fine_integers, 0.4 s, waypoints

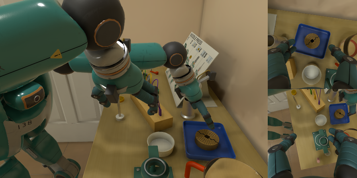R 538 -41 1052, -8 51 -86, 99 16 0, 89, tips 0 -54 146, 12 53 147, -12 53 147. L 711 162 917, 43 21 -88, 41 -91 -1, 92, tips 0 55 146, 12 -55 147, -12 -54 147. Base. Camera 680 -351 1281, -33 81 -49, 93 35 -5
53833,-4136,105195,-17435,-20507,-4855,8906,0,-5359,14573,1151,5263,14716,-1152,5250,14682,71070,16155,91736,-28726,-6175,-7292,9221,0,5502,14555,1152,-5464,14707,-1151,-5393,14683,0,0,0

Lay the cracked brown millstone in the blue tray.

53843,-4130,105158,-17437,-20508,-4853,8961,0,-5468,14562,1152,5281,14711,-1151,5288,14679,70871,16061,92586,-28733,-6179,-7250,9285,0,5579,14540,1152,-5505,14698,-1151,-5431,14679,-8,14,1
